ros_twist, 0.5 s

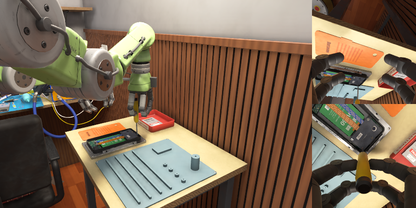R 545 101 922, 0 0 -100, 82 57 0, 11, tips 19 -14 130, 18 13 131, -18 6 130, -18 -6 130. L 506 323 895, 9 -42 -90, 98 22 0, 60, tips 18 38 138, 18 -38 139, -18 -39 139, -18 38 139. Base. Camera 116 -478 1218, 61 72 -34, 76 -65 0

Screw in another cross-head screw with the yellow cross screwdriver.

right_twist: {linear: {x: 0.004, y: 0.007, z: 0.010}, angular: {x: 0.00, y: 0.00, z: 0.33}}
right_gripper: {position: 0.000}
right_thumb: {thumb_x: 0.000, thumb_y: 0.000, thumb_z: 0.000}
right_index: {index_x: 0.000, index_y: 0.000, index_z: 0.000}
right_middle: {middle_x: 0.000, middle_y: 0.000, middle_z: 0.000}
right_ring: {ring_x: 0.000, ring_y: 0.000, ring_z: 0.000}
left_twist: {linear: {x: 0.000, y: 0.000, z: 0.000}, angular: {x: 0.00, y: 0.00, z: 0.00}}
left_gripper: {position: 0.060}
left_thumb: {thumb_x: 0.000, thumb_y: 0.000, thumb_z: 0.000}
left_index: {index_x: 0.000, index_y: 0.000, index_z: 0.000}
left_middle: {middle_x: 0.000, middle_y: 0.000, middle_z: 0.000}
left_ring: {ring_x: 0.000, ring_y: 0.000, ring_z: 0.000}
cmd_vel: {linear: {x: 0.000, y: 0.000}, angular: {z: 0.000}}
